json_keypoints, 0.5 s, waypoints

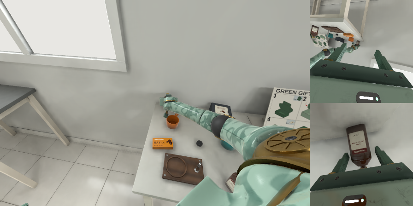R 626 -509 938, 70 -48 -53, 56 83 -1, 78. L 336 201 1031, 32 -80 -51, 93 37 1, 85. Base. Head -34 40. Camera 105 -48 1489, 63 -43 -64, -57 -83 0
{"right": {"points": [541.9, -451.5, 1001.0, 598.1, -549.7, 937.8, 653.4, -468.8, 937.3]}, "left": {"points": [297.2, 297.2, 1091.2, 384.9, 220.9, 1030.9, 287.5, 181.7, 1030.3]}, "base": [0.0, 0.0, 0.000], "head": [-0.600, 0.700]}

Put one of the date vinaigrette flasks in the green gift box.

{"right": {"points": [541.6, -451.5, 1001.1, 607.3, -536.0, 937.9, 643.7, -482.7, 937.6]}, "left": {"points": [296.8, 297.2, 1091.3, 384.5, 220.8, 1031.0, 287.1, 181.6, 1030.5]}, "base": [0.0, -0.4, 0.001]}
